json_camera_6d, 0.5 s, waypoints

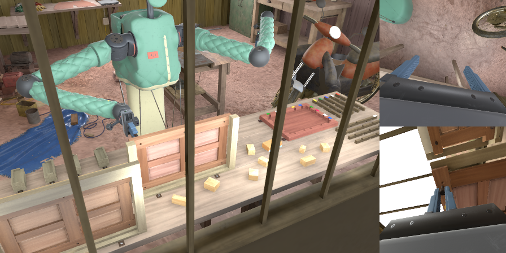R -234 31 1380, 43 48 -76, 1 84 54, 12. L 521 -558 2286, 0 84 54, 86 -27 43, 110. Base. Camera 1038, 0 -84 -54
{"right": {"position": [-0.234, 0.031, 1.380], "rotation": [-0.901, 0.238, -0.363, 0.007, 0.844, 0.536], "gripper": 0.012}, "left": {"position": [0.521, -0.558, 2.286], "rotation": [-0.507, -0.462, 0.728, 0.862, -0.275, 0.426], "gripper": 0.110}, "base": [0.000, 0.000, 0.000]}

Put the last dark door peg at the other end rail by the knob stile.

{"right": {"position": [-0.233, 0.033, 1.378], "rotation": [-0.901, 0.237, -0.363, 0.006, 0.844, 0.537], "gripper": 0.000}, "left": {"position": [0.520, -0.559, 2.286], "rotation": [-0.508, -0.460, 0.728, 0.862, -0.274, 0.427], "gripper": 0.110}, "base": [0.000, 0.000, 0.000]}
